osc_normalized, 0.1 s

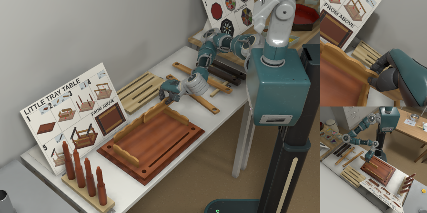R 407 -227 134, 20 -17 -97, 74 -62 26, 3, tips 14 38 124, 21 56 126, 4 56 126, -10 40 66, -21 39 60. Base. Camera 414 1136 1308, 1 -75 -66, -100 -2 1

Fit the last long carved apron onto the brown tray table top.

[-0.007, 0.035, -0.005, 0.000, 0.000, 0.000, 1.00, 0.000, 0.000, 0.000, 0.000, 0.000, 0.000, 0.000, 0.000, 0.000, 0.000, 0.000, 0.000, 0.000, 0.000, 0.000, 0.000, 0.000, 0.000]
